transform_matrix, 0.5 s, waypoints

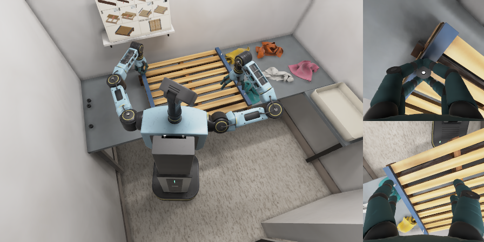R 362 -350 315, 0 0 -100, 0 100 0, 112, tips 19 -66 131, 19 66 131, -19 66 131, -19 -66 131. L 611 269 155, 0 0 -100, 78 -63 0, 0, tips 19 5 129, 19 -6 129, -19 -7 129, -19 8 130. Base. Camera -395 -27 1245, 47 -1 -88, 2 -100 2
right matrix: -1.000 0.000 0.003 0.362 0.000 1.000 0.002 -0.350 -0.003 0.002 -1.000 0.315; gripper: 0.112; thumb: 0.019 -0.066 0.131; index: 0.019 0.066 0.131; middle: -0.019 0.066 0.131; ring: -0.019 -0.066 0.131
left matrix: 0.630 0.776 -0.005 0.611 0.776 -0.630 -0.001 0.269 -0.004 -0.003 -1.000 0.155; gripper: 0.000; thumb: 0.019 0.005 0.129; index: 0.019 -0.006 0.129; middle: -0.019 -0.007 0.129; ring: -0.019 0.008 0.130
base: 0.000 0.000 0.000

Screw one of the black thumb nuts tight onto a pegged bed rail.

right matrix: -1.000 0.000 0.002 0.362 0.000 1.000 0.002 -0.350 -0.002 0.002 -1.000 0.315
left matrix: 1.000 -0.017 0.003 0.611 -0.017 -1.000 0.002 0.270 0.003 -0.002 -1.000 0.156; thumb: 0.018 0.004 0.129; index: 0.019 -0.002 0.128; middle: -0.019 -0.003 0.128; ring: -0.019 0.002 0.128
